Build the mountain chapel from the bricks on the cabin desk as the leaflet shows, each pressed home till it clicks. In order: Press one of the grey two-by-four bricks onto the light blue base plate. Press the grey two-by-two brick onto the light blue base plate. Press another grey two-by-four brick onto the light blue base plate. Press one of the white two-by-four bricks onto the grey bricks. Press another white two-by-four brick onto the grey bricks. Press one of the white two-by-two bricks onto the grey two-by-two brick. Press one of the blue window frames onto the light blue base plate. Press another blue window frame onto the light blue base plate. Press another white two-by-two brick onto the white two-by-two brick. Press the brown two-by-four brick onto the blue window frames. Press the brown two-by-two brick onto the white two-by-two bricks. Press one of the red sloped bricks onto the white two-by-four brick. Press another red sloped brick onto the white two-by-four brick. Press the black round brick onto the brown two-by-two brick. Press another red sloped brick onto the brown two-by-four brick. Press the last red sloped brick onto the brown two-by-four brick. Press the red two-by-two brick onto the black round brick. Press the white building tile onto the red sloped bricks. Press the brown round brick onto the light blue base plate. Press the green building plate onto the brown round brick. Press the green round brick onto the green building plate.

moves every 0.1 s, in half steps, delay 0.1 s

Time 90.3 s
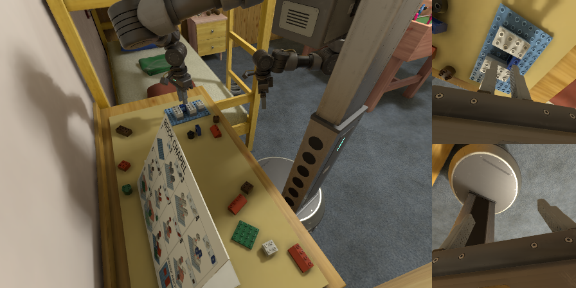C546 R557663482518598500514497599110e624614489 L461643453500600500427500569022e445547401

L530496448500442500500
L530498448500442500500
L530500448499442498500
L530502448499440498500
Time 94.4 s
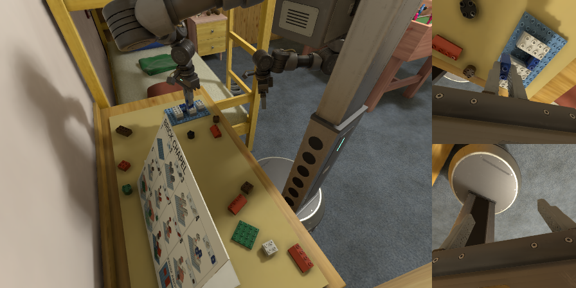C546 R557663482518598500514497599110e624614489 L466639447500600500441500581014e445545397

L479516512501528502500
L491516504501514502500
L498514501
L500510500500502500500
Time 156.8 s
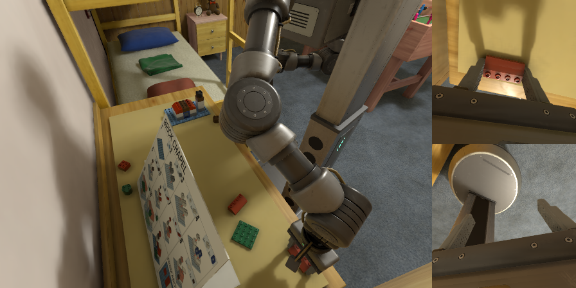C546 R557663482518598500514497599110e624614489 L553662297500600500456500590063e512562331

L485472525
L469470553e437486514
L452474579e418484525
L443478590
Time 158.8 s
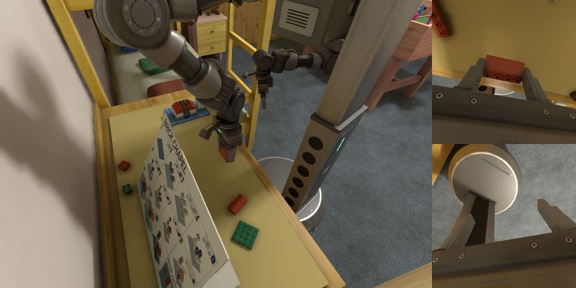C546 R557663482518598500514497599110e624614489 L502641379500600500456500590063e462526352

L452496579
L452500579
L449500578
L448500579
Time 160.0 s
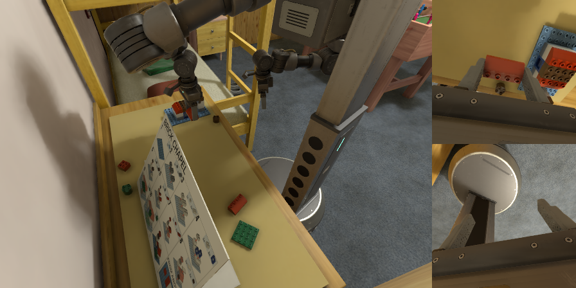C546 R557663482518598500514497599110e624614489 L469641433501600500456500590063e451551381

L446500591e471494585
L451500580e476488577
L458500565e483490563
L476506539e491494540
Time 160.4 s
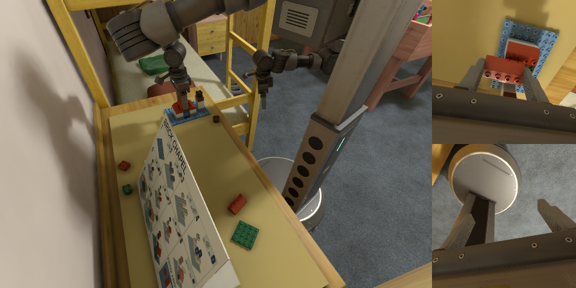C546 R557663482518598500514497599110e624614489 L458641450500600500456501590063e446549397

L492514513e497498517
L500514500
L502510499
L502506499
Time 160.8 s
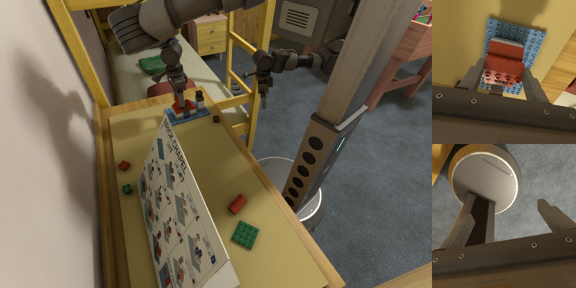C546 R557663482518598500514497599110e624614489 L456643453500600500456500590063e446550399

hold
hold
L500500500
hold
hold
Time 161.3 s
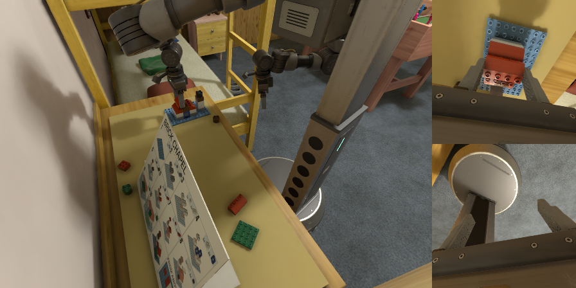C546 R557663482518598500514497599110e624614489 L456644453500600500456500590063e446550399

L500502500
L500506500
L500506500
L500504500
L500504500
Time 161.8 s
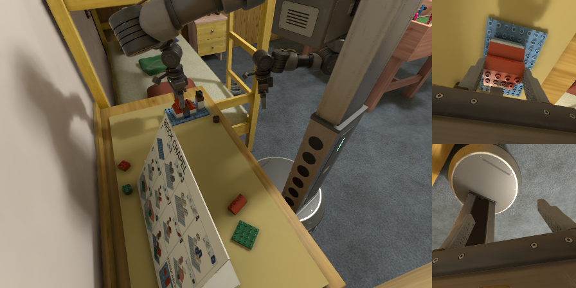C546 R557663482518598500514497599110e624614489 L456645453500600500456500590063e446550399

L500506500
L500512500
L500518500
L500526500
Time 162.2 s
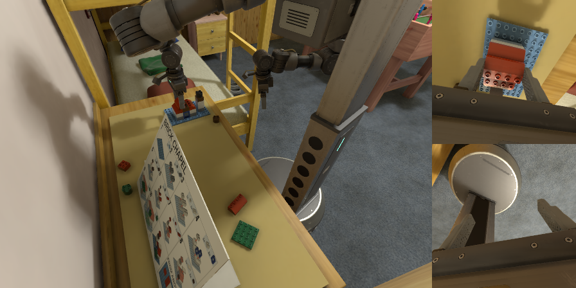C546 R557663482518598500514497599110e624614489 L455645453500600500456500590063e446551399

L500528500
hold
hold
L500512500
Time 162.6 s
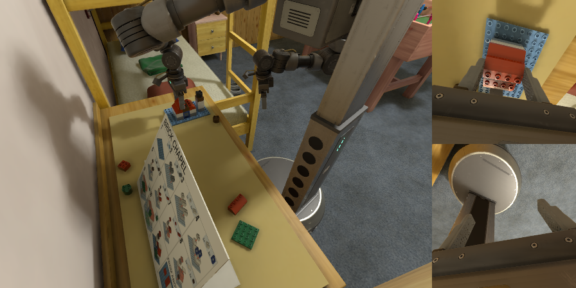C546 R557663482518598500514497599110e624614489 L455646453500600500456500590063e446551400

L502502499500500500510
L502500499500500500507
hold
L500500500
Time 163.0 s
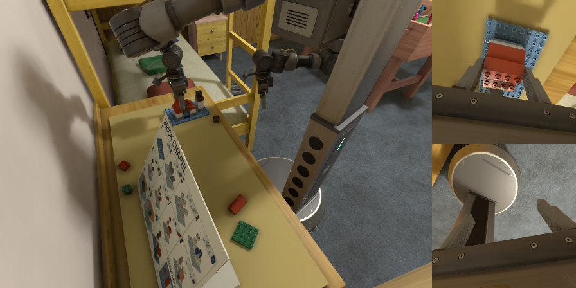C546 R557663482518598500514497599110e624614489 L455646453500600500456500590070e446551399

L500496500
L500478500
L500458500
L500438500e489464495
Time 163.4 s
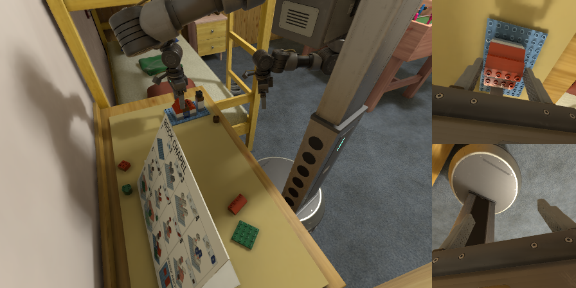C546 R557663482518598500514497599110e624614489 L455642453500600500456500590070e446549399

L504434495e487452495
L520454465499510498500e489446474
L535482430499520498503e500460444
L546496408500526500500
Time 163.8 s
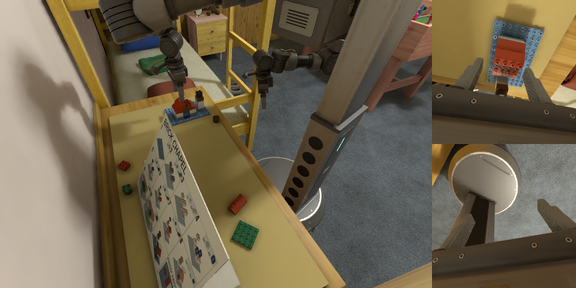C546 R557663482518598500514498599110e624614488 L459632446500600500463500593070e444540393

L549500401500528500504
L551500402499528498500
L551500404499528498500
L548500404500528500500
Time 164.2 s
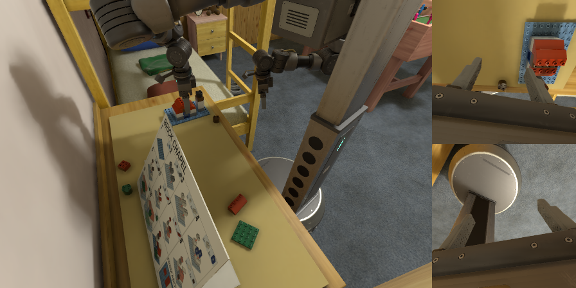C546 R557663482518598500514497599110e624614488 L469632426500600500482500598074e449536376

L548500404500528500500
L549500401500528500500
L550502403502528499503
L548506404502528499500
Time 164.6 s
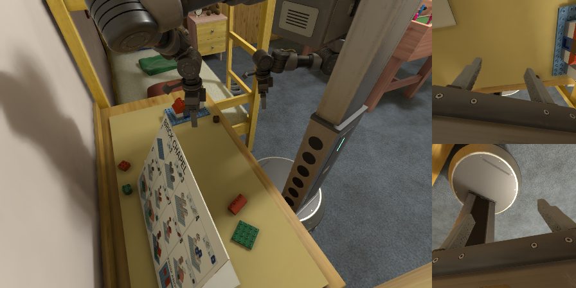C546 R557663482518598500514497599110e624614488 L479632406500600500502500600074e457528359

L548512404500528500504
L549518406500528500500
L548522407500528500500
L546526408500528500500e522478473
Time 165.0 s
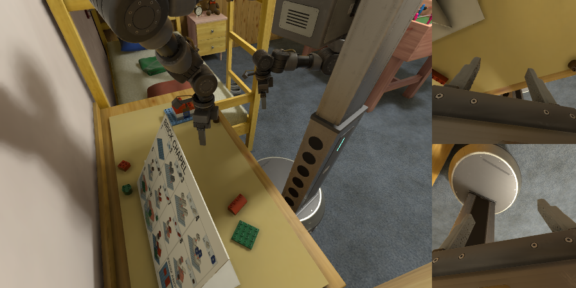C546 R557663482518598500514497599110e624614488 L490636386500600500522500598078e464519349

L544530409500528500500e511494488
L544532409502528499500e499510503
L546532408502530499503e488528511
L543530410501530502500e487548513
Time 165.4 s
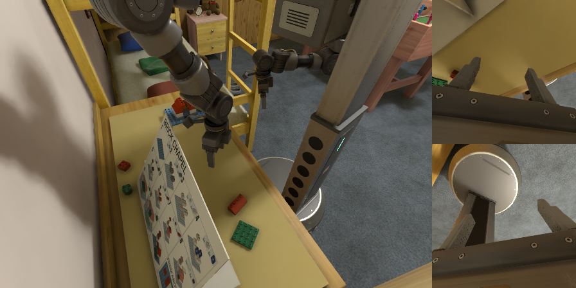C546 R557663482518598500514497599110e624614489 L499642367501600500541500591078e465520348

L545532411501530502500
L545532411501528502500
L544532412501526502500e514568495
L541528421500524500500e522558490
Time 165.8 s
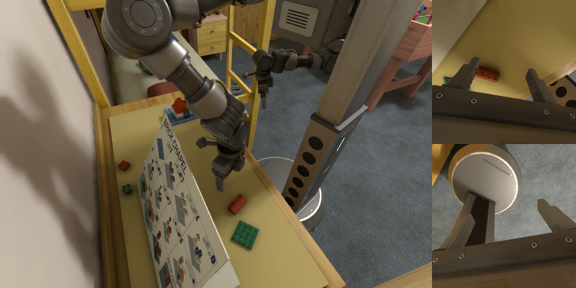C546 R557663482518598500514497599110e624614488 L508649348500600500559500581081e465534350

L535522435500518500500e523544487
L522520458500512500500e517536493
L513518477498508501500
L506512491
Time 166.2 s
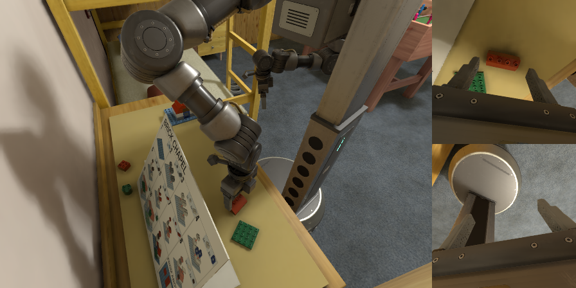C546 R557663482518598500514497599110e624614489 L513654338500600500567500574081e469542348

hold
hold
hold
L498518501500498500500
L498534501
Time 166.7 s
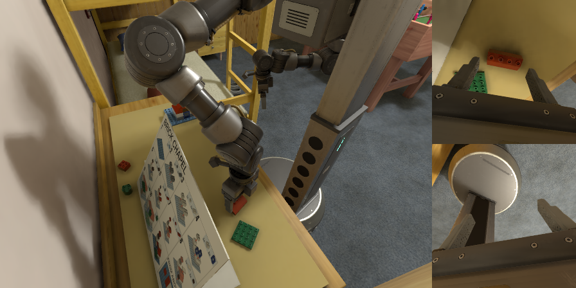C546 R557663482518598500514497599110e624614489 L514654337500600500567500574081e469543348

L498536501
L500528500
L500516500
hold
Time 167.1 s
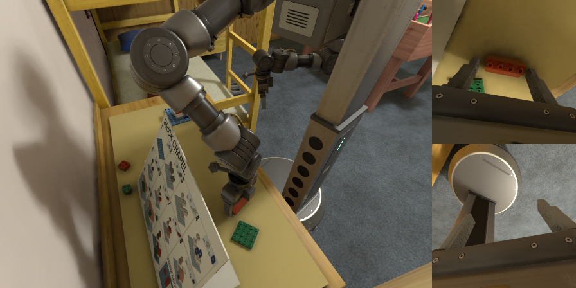C546 R557663482518598500514497599110e624614489 L513661338500600500567500575081e471548349

hold
L503498501500500500460
L502500499500500500460
L502500499500500500460
hold
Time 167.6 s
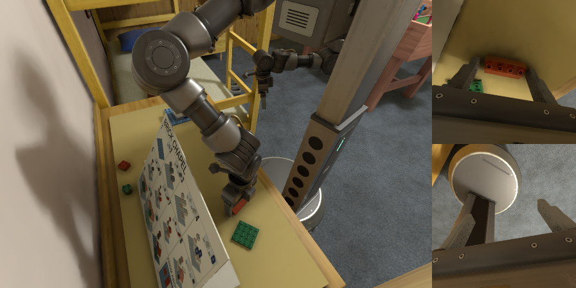C546 R557663482518598500514497599110e624614489 L514662338500600500567500575081e471548348

hold
hold
hold
L500500500500500500460
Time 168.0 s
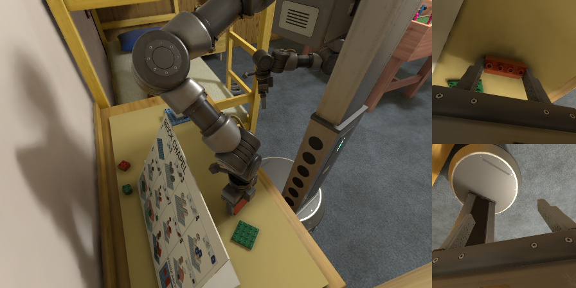C546 R557663482518598500514497599110e624614489 L514662338500600500567500575063e471548348

L499496503500498500490
L495482511500496500490
L490468524500494500490
L479462551500486500500
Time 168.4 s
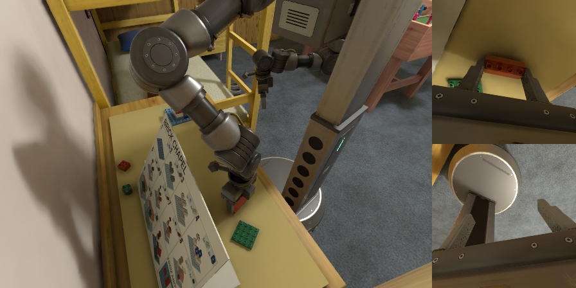C546 R557663482518598500514497599110e624614489 L513658340500600500565500576062e469544348

L468462578500478500500
L461464592500474500500
L459464596500472500500
L461464595502472499500
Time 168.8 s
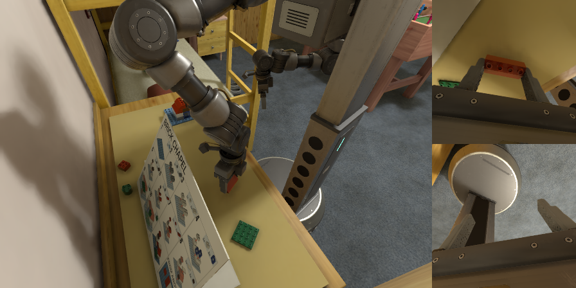C546 R557663482518598500514497599110e624614489 L505651357500600500550501586062e464532350

L461464595502472499500
L461466592500472500500
L461466595500472500500
L461466595500474500500
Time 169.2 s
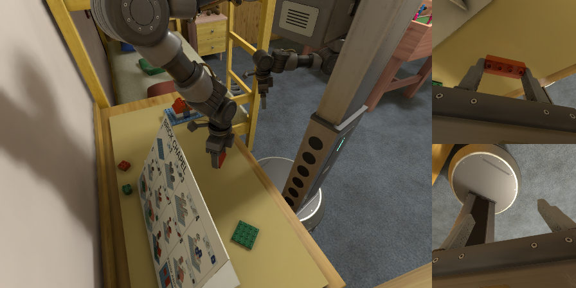C546 R557663482518598500514497599110e624614489 L497643377500600500532500595062e462524351

L461466595499474498500
L460470593499472498500
L460476593499472498500
L461484595500472500500
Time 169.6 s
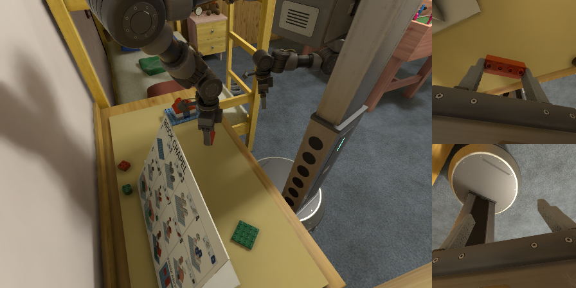C546 R557663482518598500514497599110e624614489 L490638394500600501515499599062e461524353

L459490596498472501500
L457494597497472499500
L457498597497472499500e465562580
L459500599498472501500
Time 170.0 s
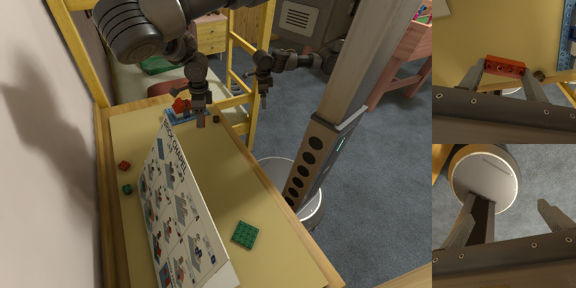C546 R557663482518598500514497599110e624614489 L480636417501600500493500600062e454540367

L459500599498472501500
L460500598500472500500e475532587
L460500598500472500500e471512592
L460500600500472500500e470496598
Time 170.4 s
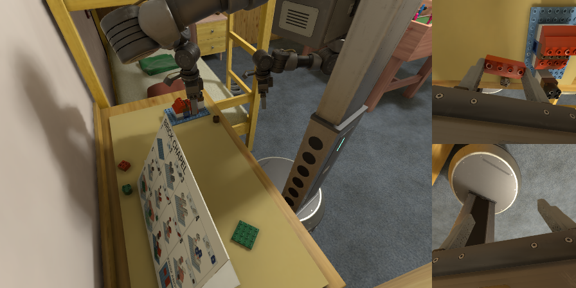C546 R557663482518598500514497599110e624614489 L471636438500600500473500596062e448546386

L459500596500474500500e474486593
L464500585500478500500e482484583
L471502568501482502500e489492566
L483508539501488502500e496500537
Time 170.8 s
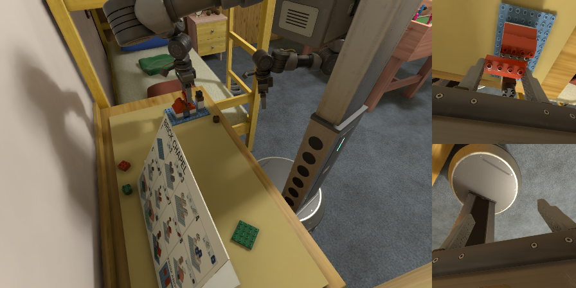C546 R557663482518598500514497599110e624614489 L464636455500600500458500591062e444544403

L495512513e502510513
L500512500
L501512497
L500506500
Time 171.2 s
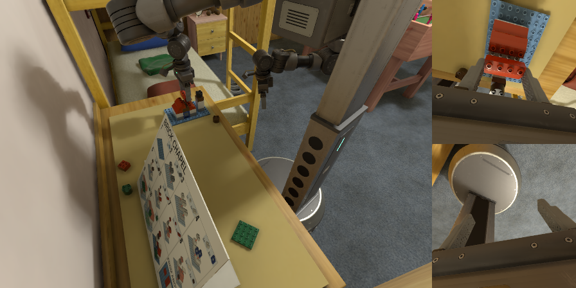C546 R557663482518598500514497599110e624614489 L463638457500600500456500590062e444545405

hold
hold
hold
L502504499
L502512499
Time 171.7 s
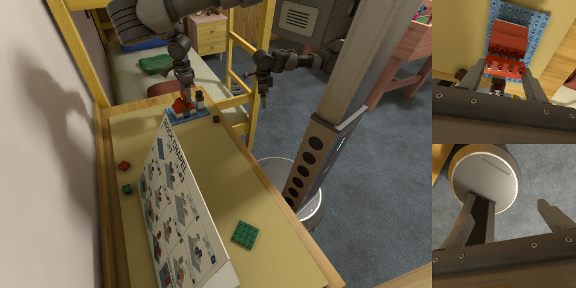C546 R557663482518598500514497599110e624614489 L463639457500600500456500590062e444546405

L499520498
L499524498
L499520498
L500514500
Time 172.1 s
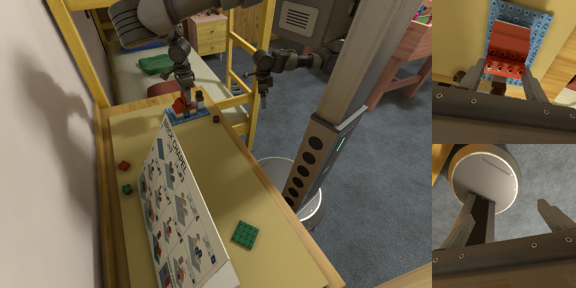C546 R557663482518598500514497599110e624614489 L463642457500600500456500590062e444548405

L500508500
L500506500
L500504500
L500504500
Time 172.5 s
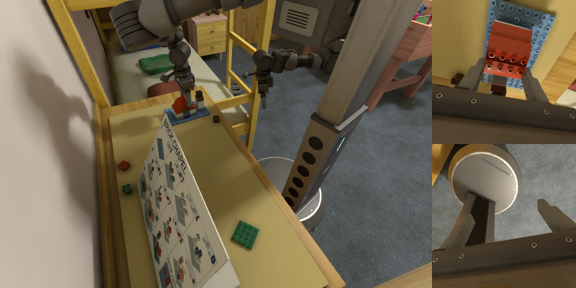C546 R557663482518598500514497599110e624614489 L463645457500600500456500590062e445549405

L500508500
L500516500
L500522500
L500528500
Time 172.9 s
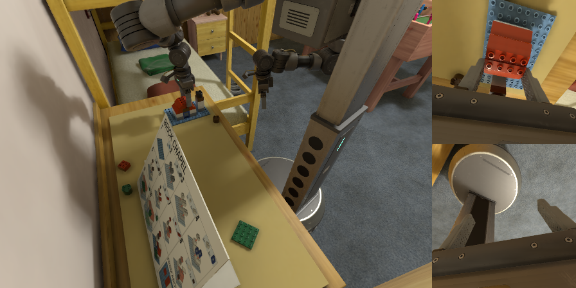C546 R557663482518598500514497599110e624614489 L463645457500600500456499590062e445550405

hold
hold
L500512500
L500502500500500500510
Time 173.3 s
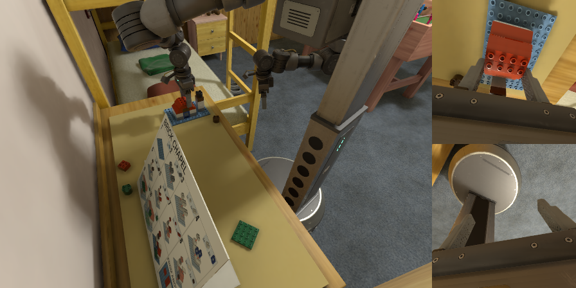C546 R557663482518598500514497599110e624614489 L463646457500600500456500590062e445550405

L500500500500500500508
hold
hold
L502494499
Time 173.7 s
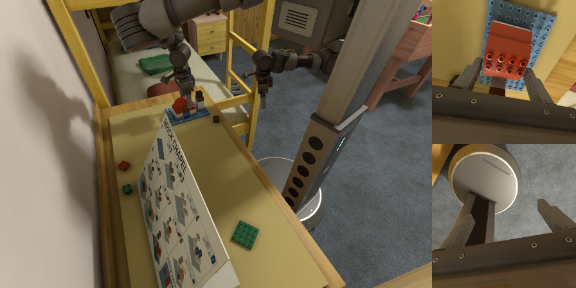C546 R557663482518598500514497599110e624614489 L463646457500600500456500590070e445550405

L500478500
L497458499500498500500
L491448487500482500500
L482452471499464498495
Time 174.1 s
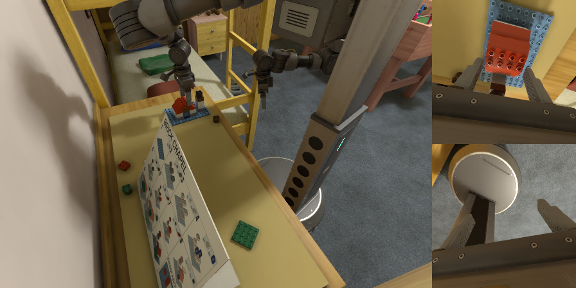C546 R557663482518598500514497599110e624614488 L462641457499600500456500590070e444547405

L469468451499450498500
L459484436500444500500
L452496426500442500500
L450500423500442500495
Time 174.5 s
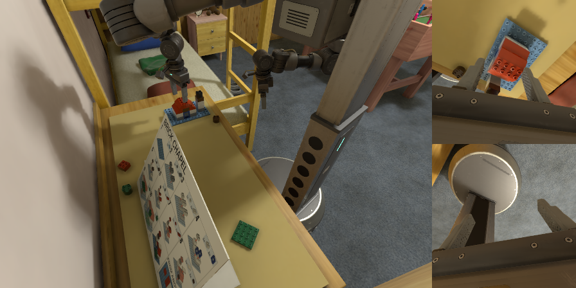C546 R557663482518598500514497599110e624614488 L455634446500600500426500567065e445540389

L450500423500442500500
L450500423500442500500
L450500423500442500500
L450504423500442500496
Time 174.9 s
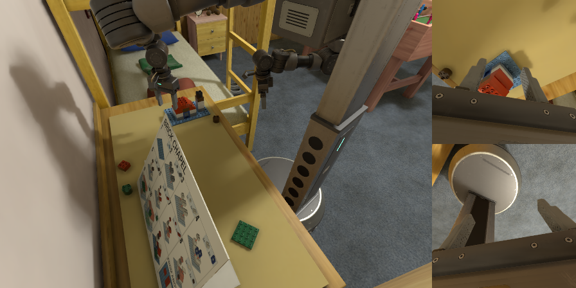C546 R557663482518598500514497599110e624614488 L445634430500600500405500531060e449535375

L448510424500442500500
L451514425500442500500
L453520428500444500500
L453524428501442502497
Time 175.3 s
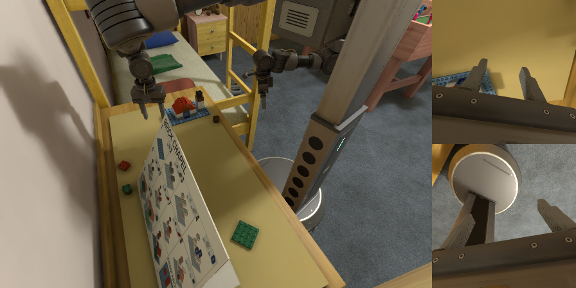C546 R557663482518598500514497599110e624614488 L434637414501600500401501489056e452532367

L453528428498442501500
L453530428498442501500
L453534428500442500500
L453534428501442502500
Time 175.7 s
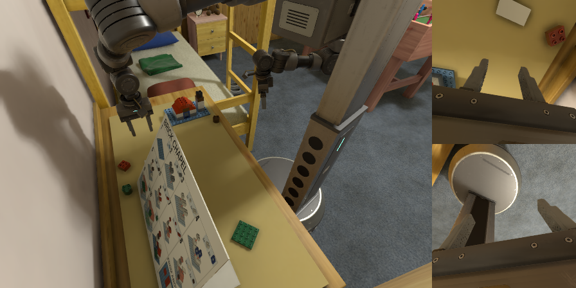C546 R557663482518598500514497599110e624614488 L424643399500600500414500449053e454532364

L451532429500442500500
L452532431498444501497e496518512
L460528438498450501500e494514516
L466524451499460503500e496518512
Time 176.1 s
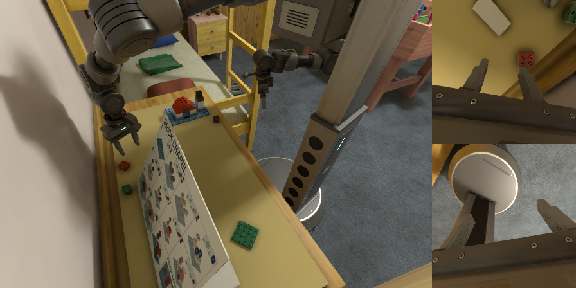C546 R557663482518598500514497599110e624614489 L415650384500600500441500419050e453535366

L476520465500472500500
L488518479500484500500
L494510492
L501504497
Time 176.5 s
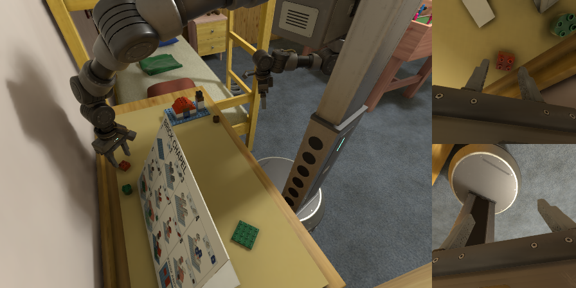C546 R557663482518598500514497599110e624614488 L410654378500600500457500410050e453539368

hold
hold
hold
L499518503500498500500
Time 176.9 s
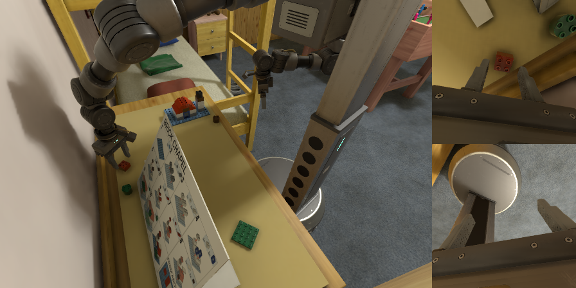C546 R557663482518598500514497599110e624614488 L410654377500600500457500410050e453539368

L499534503
L499538503
L500528500500500500460
L501516502500500500460
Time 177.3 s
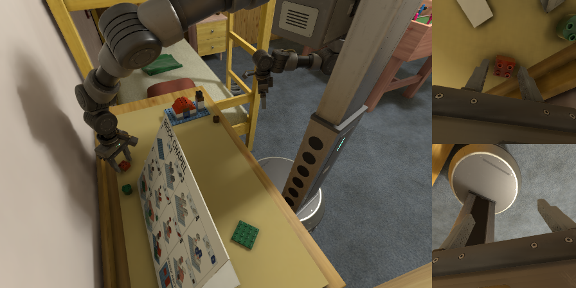C546 R557663482518598500514497599110e624614488 L410660378500600500458500409050e453544371

L502504499498500501460
L500500500498500501465
hold
hold
L501496502
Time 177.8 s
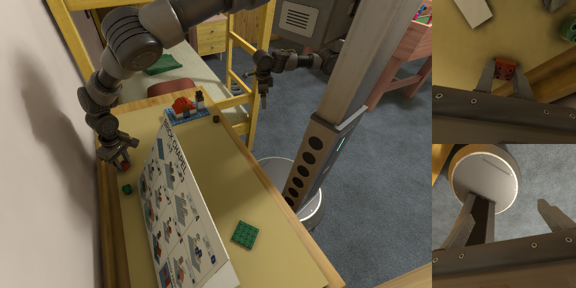C546 R557663482518598500514497599110e624614488 L410661378500600499458500409030e453545372

L506480508500506500500
L514464517500514500500
L530456537500530500500
L546454560502546499500
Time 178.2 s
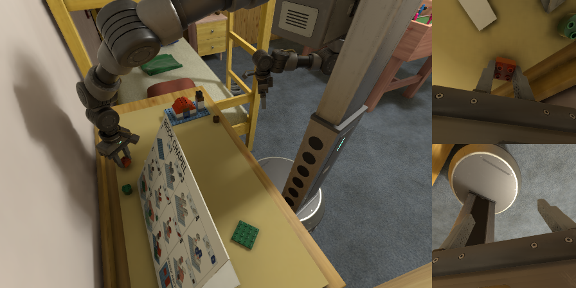C546 R557663482518598500514497599110e624614488 L413656382500600499448499415030e453539368

L556454571502554499500
L558454574500558500500
L557454572500558500500
L557454572499558498500
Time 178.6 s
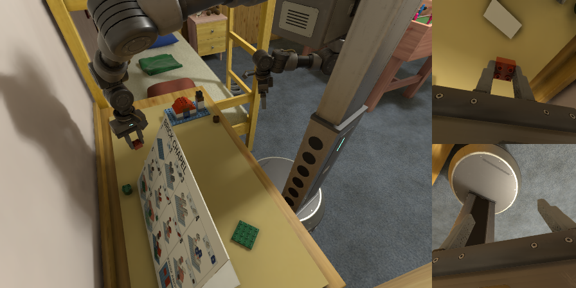C546 R557663482518598500514497599110e624614488 L423647395499600500422499438030e454534365

L557456572501556497500
L556456575502558499500
L556458571500556500500
L557460572500556500500
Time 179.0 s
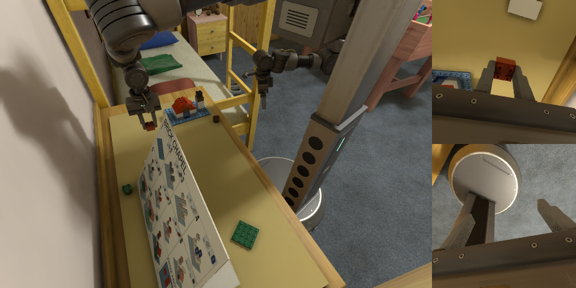C546 R557663482518598500514497599110e624614488 L436637412499600500402499480030e453531365

L559468576499558498500e480504538
L560476577499558498500e477510547
L559484579500556500500
L562492579500556500500
